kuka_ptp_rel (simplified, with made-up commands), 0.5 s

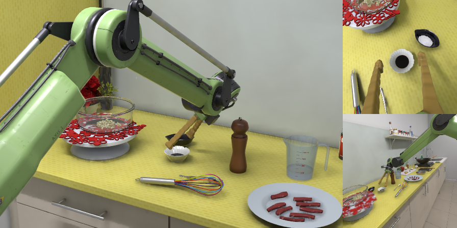R joints 5 57 119 38 87 92, 990 70 956, 9 60 -79, 99 -14 0, 96. Torso joints 303. Camera -454 -716 1631, 82 46 -34, 49 -87 0

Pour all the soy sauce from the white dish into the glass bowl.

PTP_REL {A1 -0.87, A2 3.43, A3 2.99, A4 -0.03, A5 -0.55, A6 0.68}
